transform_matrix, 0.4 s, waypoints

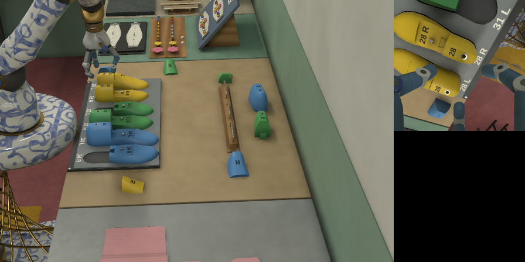R 290 264 113, 1 0 -100, -99 11 -1, 70, tips 0 -43 147, 38 22 147, -38 21 147. Base. Camera 586 -1558 1078, 1 83 -56, 100 -3 -2
matrix: -0.106 -0.994 0.010 0.290 -0.994 0.106 0.000 0.264 -0.001 -0.010 -1.000 0.113; gripper: 0.070; thumb: 0.000 -0.043 0.147; index: 0.038 0.022 0.147; middle: -0.038 0.021 0.147
base: 0.000 0.000 0.000

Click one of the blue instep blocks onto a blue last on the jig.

matrix: 0.542 -0.840 0.007 0.289 -0.840 -0.542 0.004 0.301 0.001 -0.008 -1.000 0.115; gripper: 0.071; index: 0.038 0.021 0.147
